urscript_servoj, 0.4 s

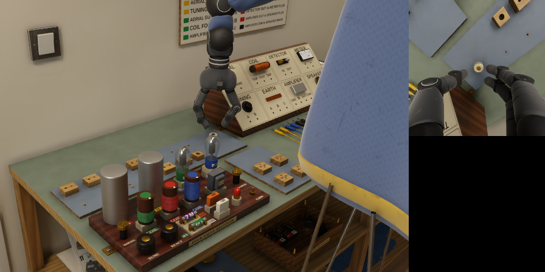R joints 86 41 -110 97 -67 -6 100, 752 -262 78, 0 0 -100, 70 71 0, 36, tips 0 -30 176, 15 29 178, -15 28 178. Torso joints 868. Base. Camera -166 665 670, 65 -62 -44, -68 -73 4
servoj([1.4946, 0.7147, -1.9225, 1.6912, -1.1762, -0.1071, 1.7461])
rq_move(195)
set_thumb([0.000, -0.030, 0.176])
set_index([0.015, 0.029, 0.178])
set_middle([-0.015, 0.028, 0.178])
set_torso([0.868])
set_base([0.000, 0.000, 0.0000])

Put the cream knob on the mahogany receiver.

servoj([1.4446, 0.6971, -1.9268, 1.6448, -1.1392, -0.1306, 1.7170])
set_index([0.015, 0.029, 0.177])
set_base([0.000, 0.000, 0.0004])
